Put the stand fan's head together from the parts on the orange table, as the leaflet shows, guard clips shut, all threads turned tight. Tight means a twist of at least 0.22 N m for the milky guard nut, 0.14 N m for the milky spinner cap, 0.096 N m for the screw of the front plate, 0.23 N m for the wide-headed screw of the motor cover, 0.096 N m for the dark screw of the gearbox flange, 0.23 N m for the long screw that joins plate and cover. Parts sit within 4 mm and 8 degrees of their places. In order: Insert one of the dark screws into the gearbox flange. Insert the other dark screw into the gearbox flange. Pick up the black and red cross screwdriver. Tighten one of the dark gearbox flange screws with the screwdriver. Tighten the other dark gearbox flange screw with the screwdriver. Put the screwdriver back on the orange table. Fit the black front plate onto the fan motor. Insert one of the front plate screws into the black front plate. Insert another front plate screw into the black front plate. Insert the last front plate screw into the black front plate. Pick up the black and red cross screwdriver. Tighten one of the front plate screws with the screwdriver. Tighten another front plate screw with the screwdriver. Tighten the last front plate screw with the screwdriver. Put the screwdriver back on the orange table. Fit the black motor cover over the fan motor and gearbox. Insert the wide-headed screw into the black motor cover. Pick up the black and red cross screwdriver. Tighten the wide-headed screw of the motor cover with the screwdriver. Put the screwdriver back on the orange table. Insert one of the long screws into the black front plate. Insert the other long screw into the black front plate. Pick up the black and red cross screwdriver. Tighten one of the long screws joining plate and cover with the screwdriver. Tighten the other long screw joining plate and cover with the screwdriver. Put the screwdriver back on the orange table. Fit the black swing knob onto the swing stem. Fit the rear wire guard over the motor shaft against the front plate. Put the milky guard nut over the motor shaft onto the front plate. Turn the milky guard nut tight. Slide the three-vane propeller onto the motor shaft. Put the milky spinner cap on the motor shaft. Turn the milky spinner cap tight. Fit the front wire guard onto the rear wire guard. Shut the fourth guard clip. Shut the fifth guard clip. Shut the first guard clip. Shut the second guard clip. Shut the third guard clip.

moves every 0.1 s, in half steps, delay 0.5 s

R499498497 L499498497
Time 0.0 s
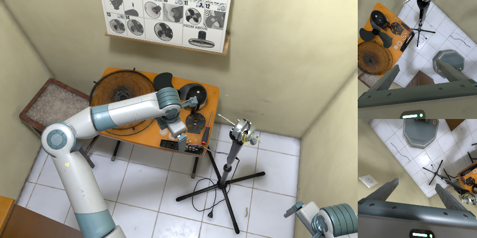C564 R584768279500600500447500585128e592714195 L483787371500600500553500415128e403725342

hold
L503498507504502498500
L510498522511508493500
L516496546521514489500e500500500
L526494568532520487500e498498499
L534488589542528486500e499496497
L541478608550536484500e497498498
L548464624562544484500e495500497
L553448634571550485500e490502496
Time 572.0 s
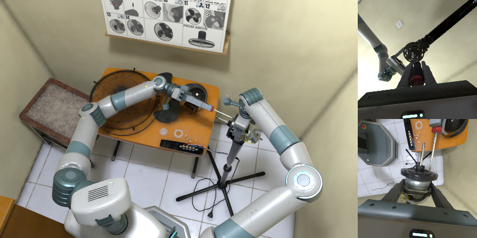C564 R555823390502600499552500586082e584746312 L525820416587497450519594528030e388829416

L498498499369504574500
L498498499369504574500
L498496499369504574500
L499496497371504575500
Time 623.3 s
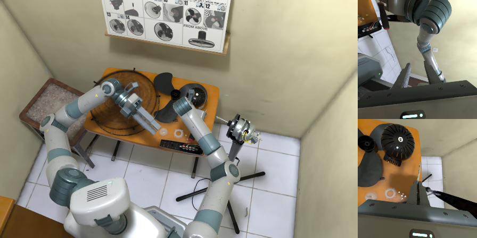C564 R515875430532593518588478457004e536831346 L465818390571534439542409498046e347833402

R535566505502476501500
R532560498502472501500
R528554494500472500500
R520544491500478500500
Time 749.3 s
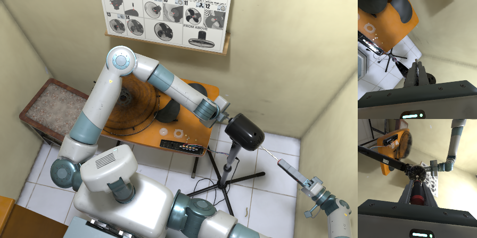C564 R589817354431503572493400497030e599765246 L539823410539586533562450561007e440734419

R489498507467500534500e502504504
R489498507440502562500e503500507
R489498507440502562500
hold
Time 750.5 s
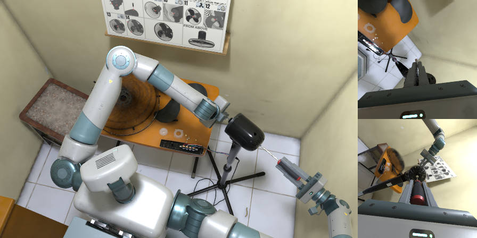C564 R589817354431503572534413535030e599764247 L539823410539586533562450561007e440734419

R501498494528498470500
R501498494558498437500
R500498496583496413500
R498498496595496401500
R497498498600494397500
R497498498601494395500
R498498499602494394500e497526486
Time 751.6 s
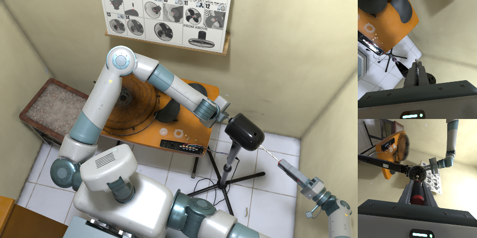C564 R590817354431503572476405481030e599766245 L539823410539586533562450560007e440734419

R494498501541498457500
R490498505
R486496510
R485496512
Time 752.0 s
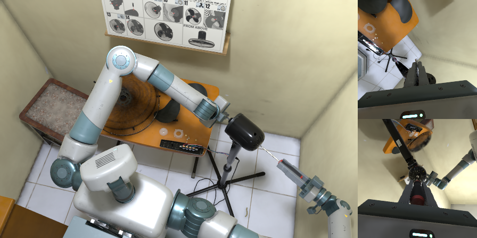C564 R590817354431503572434455439030e598770243 L539823410539586533562450560007e440734419

R484496514495500504500
R485496512471502531500
R484496511439504563500
R485496509416504589500
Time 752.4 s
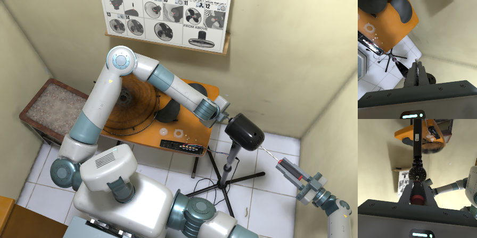C564 R590818354431503572428488432030e598770243 L539823410539586533562450560007e440734419

R486496510404504601500
R486496510399504605500e506494513
R486496510398506606500
R486496510396506607500
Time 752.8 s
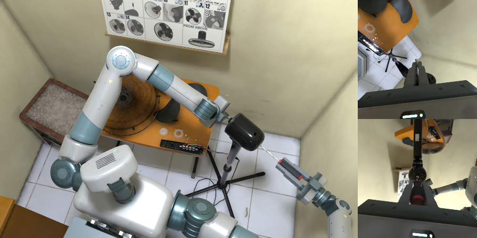C564 R589818354431503572429479433030e598770243 L539823410539586533562450561007e440734419

R486496510397506608500
R486496510397506608500
R486496510403504602500
R486496510427504575500
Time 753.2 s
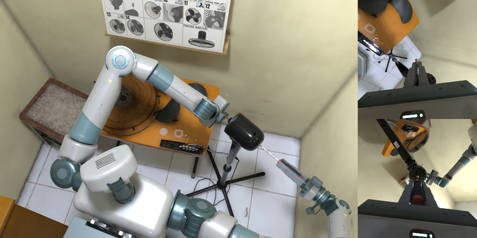C564 R589817354431503572456419461030e599768245 L539823410538586533562450560007e439734419

R486498510458502545500
hold
hold
hold
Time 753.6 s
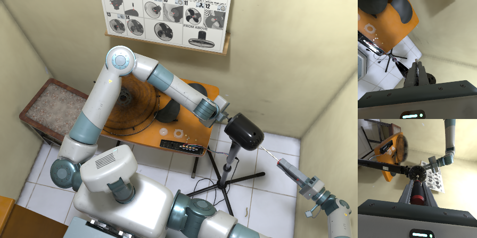C564 R589817354431503572510401514030e599764247 L539823410538586533562450560007e439734419

hold
R494496501
R501496494503500495500
R503496492529500469500
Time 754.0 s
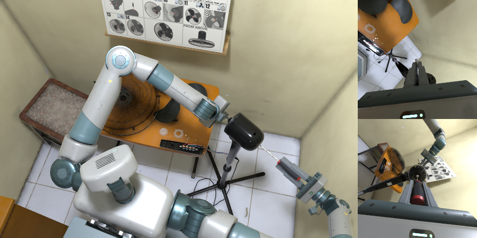C564 R589817354431503572534413536030e599764248 L539823410538586533562450560007e439734419

R501496494559498440500e497518489
R501498494583496415500
R500498496595494401500
R499498497600494397500
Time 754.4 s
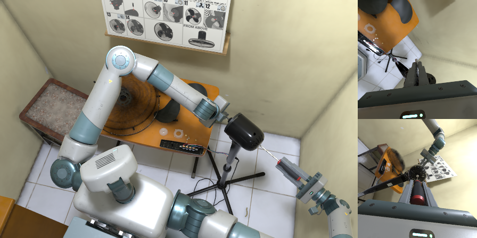C564 R589817354431503572534413536030e599763248 L539823410538586533562450560007e440734419

R498498499601494395500
R498498499601496395500
R497498498602496394500
R497498498602496394500
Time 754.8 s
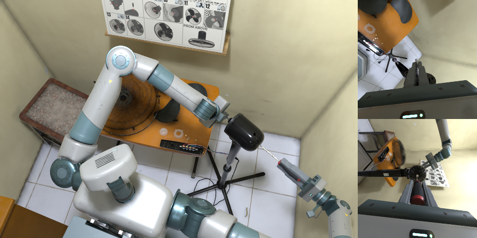C564 R590817354431503572497400501030e599766246 L539823410538586533562450560007e440734419

R498498499597496398500e497524489
R498498499570496426500
R498498499541498457500
hold
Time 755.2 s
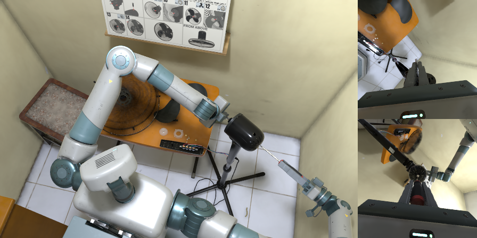C564 R590817354431503572446431452030e598768244 L539823410538586533562450560007e440734419

hold
hold
hold
R495494497
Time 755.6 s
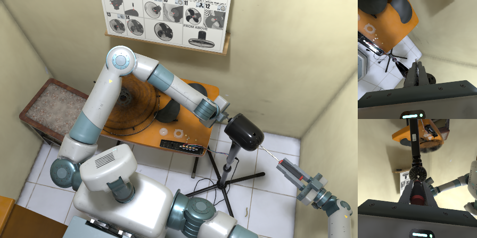C564 R590817354431503572428485432030e598771242 L539823410538586533562450560007e440734419

R492492495
hold
hold
hold
hold
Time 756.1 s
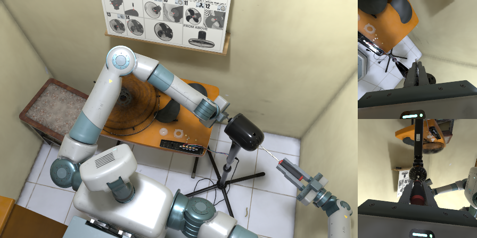C564 R590817353431503572428489432030e598771242 L539823410538586533562450560007e440734419

R497498498
R494498499
R492498502
R490498505
R487498509
R487498509
hold
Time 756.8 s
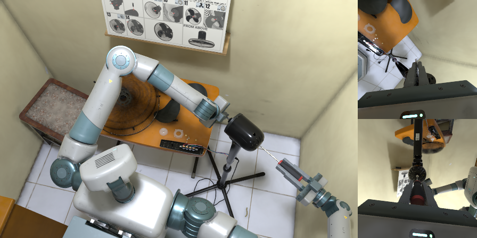C564 R589817353431503572428489432030e597770242 L539823410538586533562450560007e440734419

hold
R490496505
hold
hold
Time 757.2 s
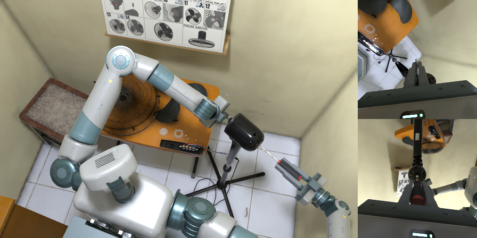C564 R588817354431503573428488432030e597770242 L539823410538586533562450560007e440734419

R489498507
R489498507498500503500
R489498507477500526500
R489496507452502550500
R489496507432502571500
R489496507422502579500
R487496506419504584500
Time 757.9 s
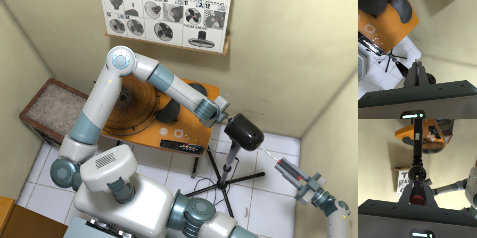C564 R588817354431503573427488432030e597770242 L539823410538586533562450560007e440734419

R486496508420504582500
R486496508440502562500
R487496509464500539500
hold
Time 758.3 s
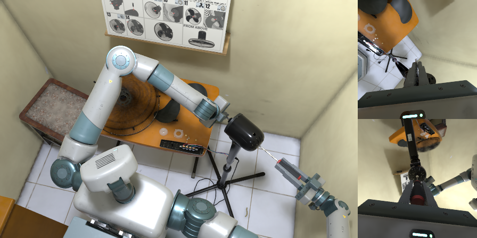C564 R588817354431503573434455440030e598768243 L539823410538586533562450560007e440734419

hold
hold
R487496506
R488496504
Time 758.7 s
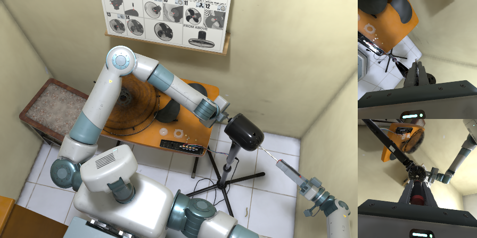C564 R588817354432504573459415466030e598766244 L539823410538586533562450560007e440734419

R501496491
R514490478e497504493
R516462475 L499496497
R508432476502496497500 L498496496501496498500
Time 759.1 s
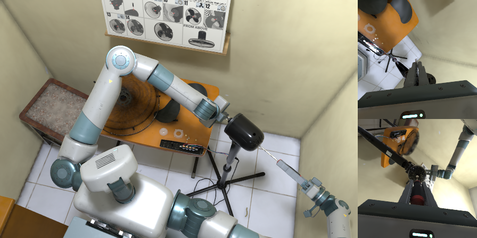C564 R588817354431504573463412469030e598766244 L539823410538586533562450560007e440734419

R479426492504490490500 L493496493501490498500
R448438503506482487500 L489496488501482498500
R426456513508476484500 L485496486498476499500
R417468516509472482500 L485496483498474499517
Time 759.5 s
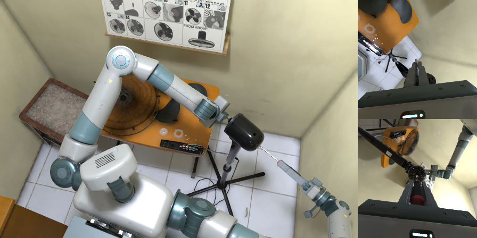C564 R590815352431503572464412469030e597766243 L539823410538586533562450560007e440734419

R411476518508472479500 L489496488498480499500
R408478518509472478500 L492498490500488500500
R408480518512472477500
R408480518514472478500
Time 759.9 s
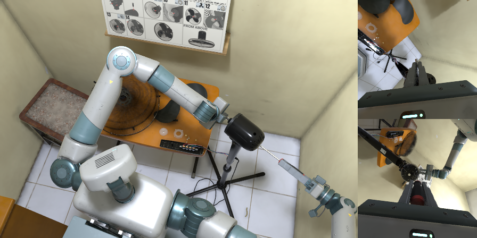C564 R584806352426506567461415464030e596762241 L538823409536586536558449564007e441733417

R409482517515474476500e515526521
R409482517515474476500 L495494497e503494495
R408484516517476477500 L487472487e494478491
R409484514517476477500 L477446476e482460487
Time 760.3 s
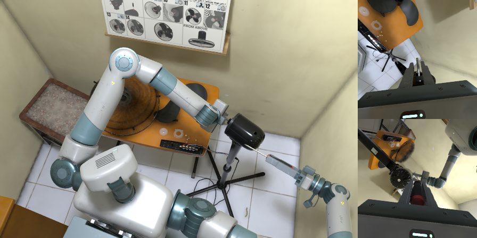C564 R571802355418512556458422454030e597763243 L537823407533586538552449569024e444731416

R407486513518476478500 L467424465497498501500
R407486513520476479500 L461416461490496501500
R407488513520478479500 L453432461474490507500
R409490514521478482500 L448454465457484513500
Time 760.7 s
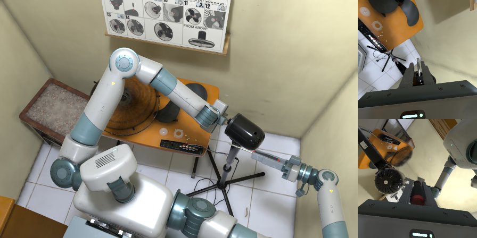C564 R557800358412519544456431442030e600767247 L536822407533586538552449569024e443730415

R409492514521480482500 L448472470443480516500
R409494514521480485500 L449484473436478516500
R410494512520482487500 L450488474434480515500
R408496511519482488500 L452488475434482515500
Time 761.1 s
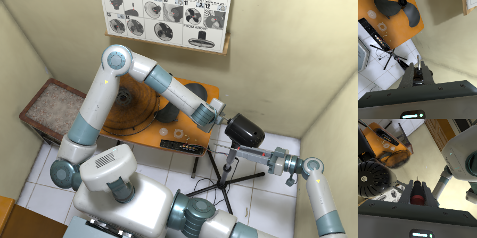C564 R543798360410525535457443430030e603772252 L531811401532588535551453572024e438723414

R409498509518482490500 L452488475436486516500
R408500508519484493500 L455486474436490516500
R408500508518484494500 L454484476436492516500
R408500508519486496500 L454482476436496516500
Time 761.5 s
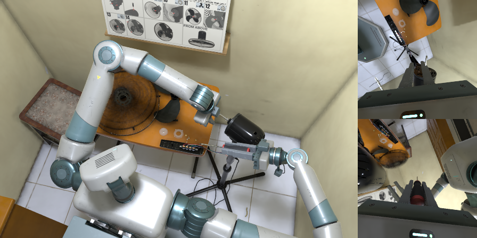C564 R529797363409530528461455420030e606778261 L523808397521597508544483588024e430729421

R406500507519486496500 L454480476434498515500
R410500508518488497500 L454480479435500514500e484588533
R433500505513490499500e505528564 L456478480435502514500e485588528
R461498502e503514537 L455476481436504512500e490588524
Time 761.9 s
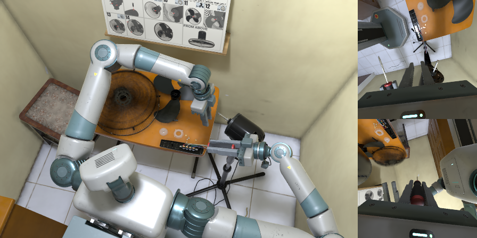C564 R514798365408532522467465412030e609786272 L516806394513596475538519591024e425741429

L457474482437508510500e492592521
L457472482436510507500e498594518
L457472485436512507500e499598513
L456472487436514505500e501600510
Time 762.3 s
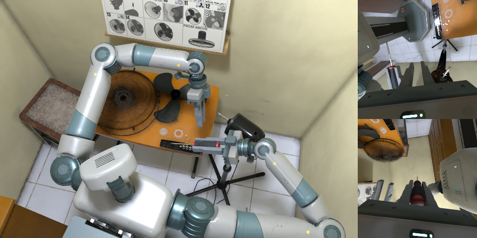C564 R501798366407532519473474407030e610793285 L509803390505582443534552578024e421754435

L454476479437516503500e500602507
L456480465441516503500e496596502
L462492443456512503500e494578501
L473504429
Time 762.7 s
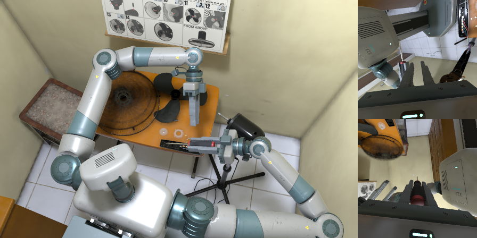C564 R499798366407532518474475407030e610793286 L503799388498558419534577554024e419768438

L483506440
hold
L494502482498500499500
L497500493
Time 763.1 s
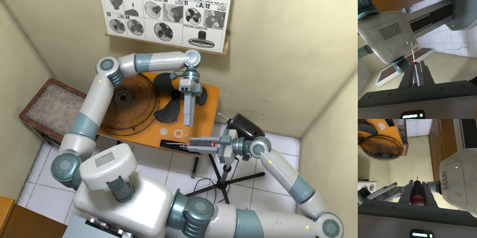C564 R499798366407532518474475407030e610793286 L497796383491530405535590525024e418782439

hold
hold
hold
hold
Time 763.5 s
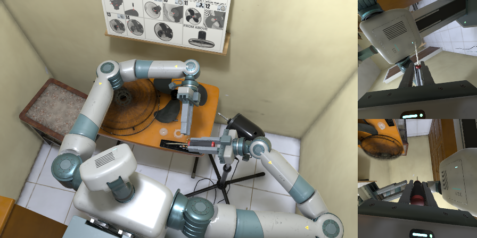C564 R499798366407532518474475407030e610793286 L495797376489525404535592520024e417786440

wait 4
L498502496511496497500
L498504492521492497500
L497506489532490494500
L497506489535488493500
L499506490536488492500
L498508492535488493500
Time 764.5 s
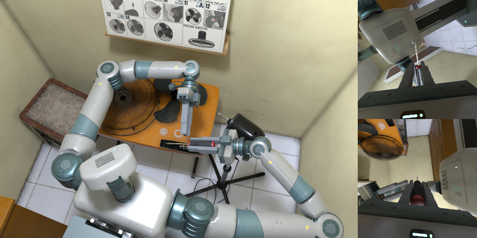C564 R499798366407532518474475407030e610793286 L495797376489525404535592519024e417786440

L498508492535488493500
L498506492535488493500
L498504492536488492500e477426495
L500504493536488492500
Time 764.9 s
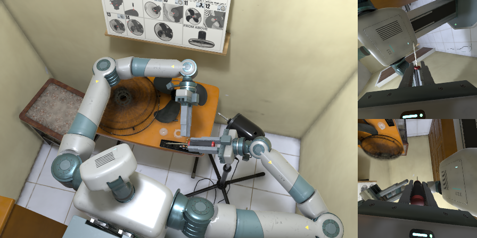C564 R499798366407532518474475407030e610793286 L495798374495540408536586535024e413778441

L499504494536488492500
L499506494538488493500
L499504494538488493500
L499504494535488493500
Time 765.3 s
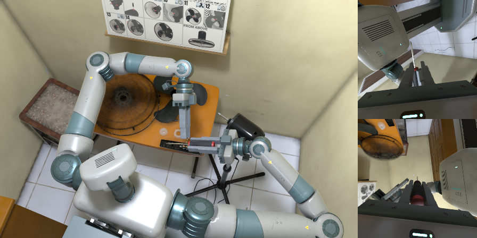C564 R499798366407532518474475407030e610793286 L495800373503556417536576553024e409768441

L499504494535488493500
L496504495535488493500
L496502495536488492500
L498500496536488492500
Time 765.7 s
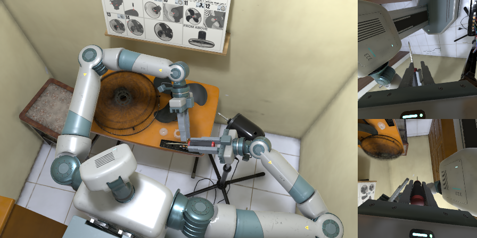C564 R499798366407532518474475407030e610793286 L496801372510571431535563569024e406756439

L499502494536488492500
L499502494535488493500
L497504493535488493500
L497504493536488494500
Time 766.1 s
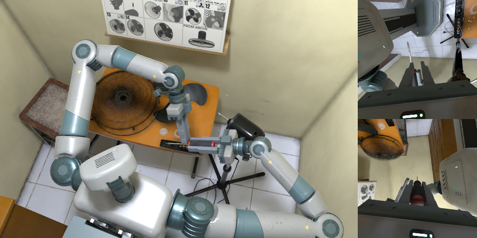C564 R499798366407532518474475407030e610793286 L496802372517583446532547582024e404745436

L498504492536488494500
L498504492536488494500
L498504492535488493500
L497502493535488493500e525412430
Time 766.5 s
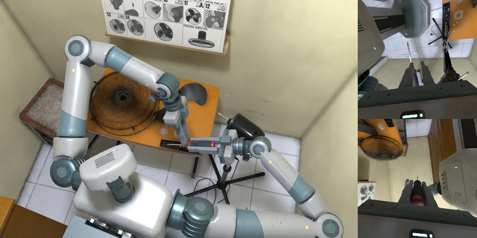C564 R499798366407532517474475407030e610793286 L496802372524590465528528592024e403732430

L497502493535490493500
L497502493535490493500
L497502493536490494500
L497500493536488494500
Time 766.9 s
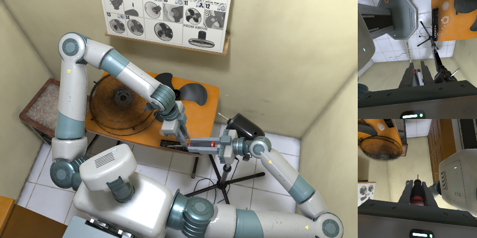C564 R499799366407533517474475407030e610793287 L496802371529594485522509597024e404718421

L497500493536488494500
L495500492535488493500
L494500494534488495500
L496498495535488493500e556448396
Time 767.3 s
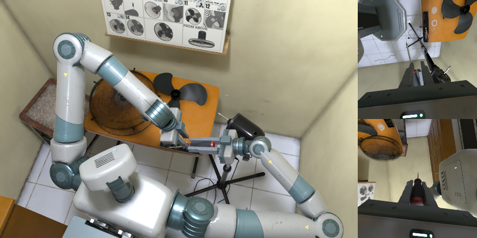C564 R499799366407532517474475407030e610793287 L496802371534594505516489598024e408704409

L496498495536488494500
L496496495536488494500
L494496494534488495500e566478409
L496498495528490496500e556490433
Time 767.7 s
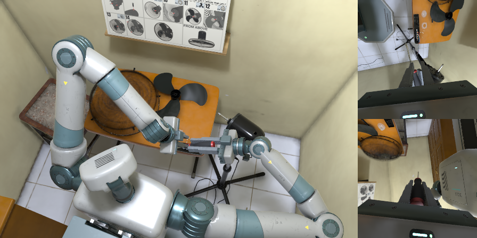C564 R499798366407532517474475407030e610793287 L495801370536590526508470595024e415694394

hold
hold
hold
L497500498
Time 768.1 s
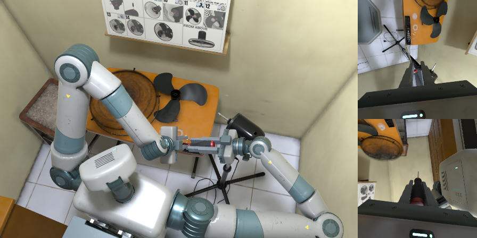C564 R499798366407532518474475407030e610793287 L495800370537582545501452588024e423687377

hold
hold
L498498499482510503500
L497494498465520504500
